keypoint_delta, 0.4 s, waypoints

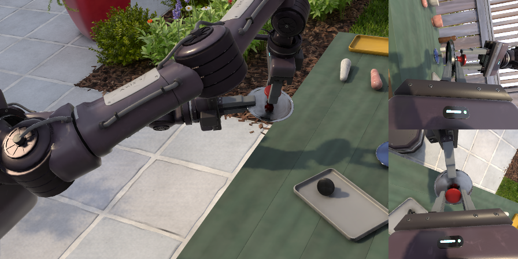R 83 681 1085, -20 95 23, 6 -22 97, 37. L 33 713 1095, 100 -2 -3, -3 -97 -23, 8. Camera 1662, -8 57 82, 99 13 0

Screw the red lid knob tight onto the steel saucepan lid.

R500500500499503486501497515 L500500500499507502499493498
